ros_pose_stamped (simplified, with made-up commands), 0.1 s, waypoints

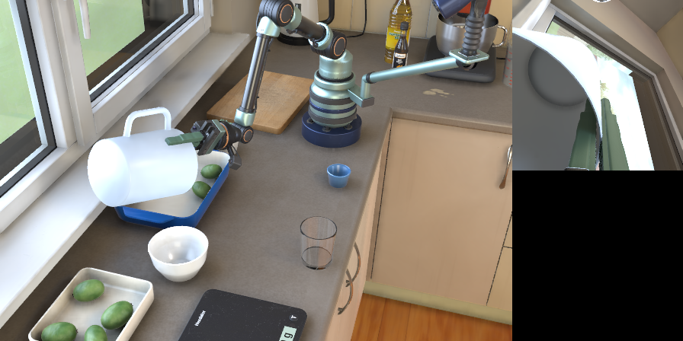R 563 218 234, 89 35 29, -41 33 85, 3. Camera 901 1353 939, -36 -75 -55, -90 44 -1
pose: {position: {x: 0.5635, y: 0.2185, z: 0.2337}, orientation: {x: 0.213, y: 0.556, z: 0.539, w: 0.596}}
gripper: {position: 0.0028}

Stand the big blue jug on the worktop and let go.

pose: {position: {x: 0.5393, y: 0.2254, z: 0.2464}, orientation: {x: 0.247, y: 0.617, z: 0.524, w: 0.532}}
gripper: {position: 0.0001}
